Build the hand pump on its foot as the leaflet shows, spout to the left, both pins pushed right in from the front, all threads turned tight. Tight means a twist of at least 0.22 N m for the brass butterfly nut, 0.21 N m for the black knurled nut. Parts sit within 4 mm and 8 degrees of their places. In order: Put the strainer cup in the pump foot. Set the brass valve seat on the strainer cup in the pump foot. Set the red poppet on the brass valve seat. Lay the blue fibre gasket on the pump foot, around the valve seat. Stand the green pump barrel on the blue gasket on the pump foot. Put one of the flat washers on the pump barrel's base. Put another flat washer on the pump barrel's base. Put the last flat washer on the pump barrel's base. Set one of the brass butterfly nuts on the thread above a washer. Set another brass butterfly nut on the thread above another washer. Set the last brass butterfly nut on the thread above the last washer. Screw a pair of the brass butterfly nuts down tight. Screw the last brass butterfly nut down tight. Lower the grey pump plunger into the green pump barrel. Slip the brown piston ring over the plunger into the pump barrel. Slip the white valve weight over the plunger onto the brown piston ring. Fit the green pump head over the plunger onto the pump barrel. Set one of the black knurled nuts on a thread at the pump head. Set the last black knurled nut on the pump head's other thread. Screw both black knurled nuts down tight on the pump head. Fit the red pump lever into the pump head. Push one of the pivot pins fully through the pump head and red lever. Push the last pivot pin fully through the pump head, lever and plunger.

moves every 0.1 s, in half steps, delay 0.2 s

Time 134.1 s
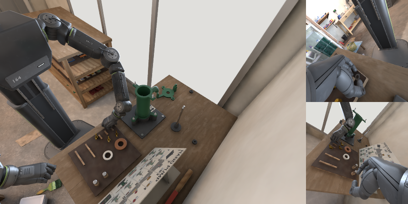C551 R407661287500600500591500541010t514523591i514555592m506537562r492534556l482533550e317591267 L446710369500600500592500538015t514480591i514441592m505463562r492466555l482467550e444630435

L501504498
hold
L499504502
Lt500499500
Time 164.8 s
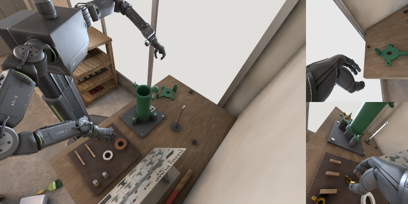C551 R448699344500600500597500525027t513519604i520559605m505559605r492534556l482533550e395604291 L521662492500600500401500514025t512480604i520442605m505442605r491466556l482467550e442590538

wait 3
R497514501499498497500
R496530502499496497500
R496540502
R497536501
R497524501
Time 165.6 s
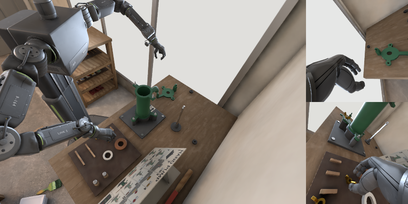C551 R448701344500600500597500526027t513519604i520559605m505559605r492534556l482533550e396606291 L521662492500600500401500514025t512480604i520442605m505442605r491466556l482467550e442590538

R497512501
hold
hold
hold
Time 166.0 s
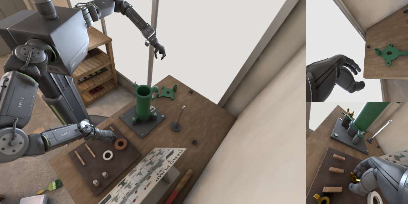C551 R448706344501600500596499527027t513519604i520559605m505559605r492534556l482533550e398608292 L521662492500600500401500514025t512480604i520442605m505442605r491466556l482467550e442590538

Rt500505500i500496500m500495500
hold
Ri500496500m500495500
Rt500504500i500496500m500495500
Ri500496500m500495500
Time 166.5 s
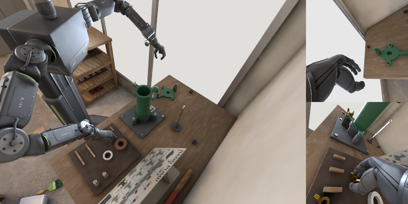C551 R448706344501600500596499527021t513522604i520557605m505556605r492534556l482533550e399609292 L521662492500600500401500514025t512480604i520442605m505442605r491466556l482467550e442590538

Rt500503500i500496500m500495500
Rt500503500i500496500m500495500
Rt499500500i500496500m500499500
Rt499499500i500495500
